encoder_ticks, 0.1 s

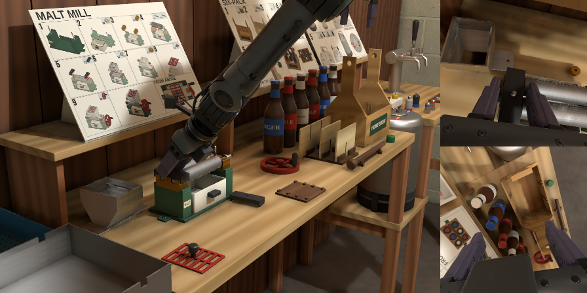R joints -36 117 19 117 -60 10 -124, 397 -419 1174, 3 2 -100, -98 22 -2, 94. L joints -10 67 -35 95 -2 -20 -108, 429 471 917, 65 1 -76, 1 -100 0, 42. Torso joints 710. Base. Camera -347 1329 1332, 57 -76 -30, -80 -60 0
1635,3379,2258,3383,1364,2157,633,94,1929,2806,1653,3125,2025,1826,819,42,710,0,0,2048

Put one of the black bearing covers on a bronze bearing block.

1633,3380,2259,3383,1365,2157,634,94,1917,2830,1660,3153,2024,1816,837,46,710,0,0,2048
